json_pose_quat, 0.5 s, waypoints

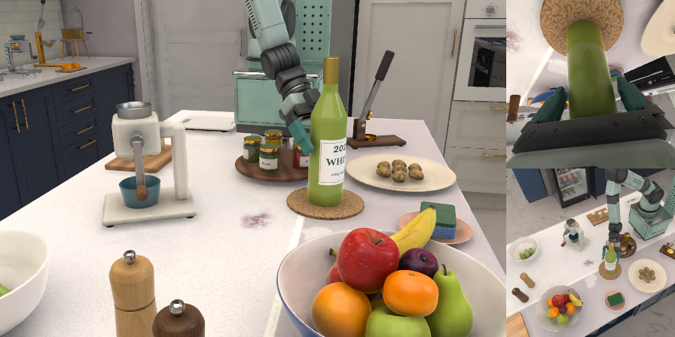R 437 196 141, 42 55 -72, -80 61 0, 94. Camera 1406 313 434, -90 -26 -34, -28 96 -1
{"arm": {"position": [0.437, 0.196, 0.141], "rotation": [0.336, -0.413, 0.830, 0.165], "gripper": 0.094}}

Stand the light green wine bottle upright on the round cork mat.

{"arm": {"position": [0.424, 0.178, 0.150], "rotation": [0.336, -0.412, 0.831, 0.166]}}
